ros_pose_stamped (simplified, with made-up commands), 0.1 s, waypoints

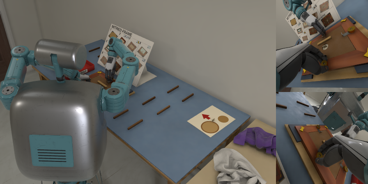R 585 -166 51, 1 0 -100, -93 37 -1, 19, tips 15 29 124, 24 63 126, 7 63 125. L 443 -26 49, 0 0 -100, -93 37 1, 19, tips 15 -29 124, 24 -63 125, 6 -63 125. Base. Camera -851 -381 973, 81 3 -58, 3 -100 0
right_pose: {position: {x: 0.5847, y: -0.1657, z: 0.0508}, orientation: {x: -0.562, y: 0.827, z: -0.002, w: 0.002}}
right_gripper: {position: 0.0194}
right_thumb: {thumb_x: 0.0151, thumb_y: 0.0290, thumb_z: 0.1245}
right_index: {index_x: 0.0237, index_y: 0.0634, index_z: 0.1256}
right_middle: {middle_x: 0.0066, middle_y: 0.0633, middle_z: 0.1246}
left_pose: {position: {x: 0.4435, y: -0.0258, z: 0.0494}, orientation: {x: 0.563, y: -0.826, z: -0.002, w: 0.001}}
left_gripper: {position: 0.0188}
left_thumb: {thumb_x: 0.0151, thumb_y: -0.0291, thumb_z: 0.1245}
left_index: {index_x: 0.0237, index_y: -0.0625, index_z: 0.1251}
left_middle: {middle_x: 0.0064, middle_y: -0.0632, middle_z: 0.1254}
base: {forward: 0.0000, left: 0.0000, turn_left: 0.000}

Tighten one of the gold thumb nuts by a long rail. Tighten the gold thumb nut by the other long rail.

right_pose: {position: {x: 0.5846, y: -0.1658, z: 0.0507}, orientation: {x: -0.224, y: 0.974, z: -0.002, w: 0.003}}
right_gripper: {position: 0.0041}
right_thumb: {thumb_x: 0.0164, thumb_y: 0.0384, thumb_z: 0.1222}
right_index: {index_x: 0.0226, index_y: 0.0582, index_z: 0.1236}
right_middle: {middle_x: 0.0057, middle_y: 0.0603, middle_z: 0.1235}
left_pose: {position: {x: 0.4434, y: -0.0259, z: 0.0488}, orientation: {x: 0.227, y: -0.974, z: -0.001, w: 0.002}}
left_gripper: {position: 0.0035}
left_thumb: {thumb_x: 0.0153, thumb_y: -0.0383, thumb_z: 0.1222}
left_index: {index_x: 0.0228, index_y: -0.0597, index_z: 0.1243}
left_middle: {middle_x: 0.0061, middle_y: -0.0593, middle_z: 0.1235}
